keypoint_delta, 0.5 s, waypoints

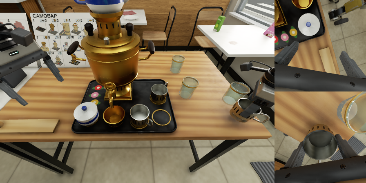R 408 359 265, 0 100 0, 66 0 75, 70. L -277 244 248, 22 97 -13, -49 0 -87, 100. Base. Head 0 46. Camera 440, 0 72 69, 100 0 0

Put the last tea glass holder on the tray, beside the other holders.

R310479511518499499483500498 L500500500 B500500500
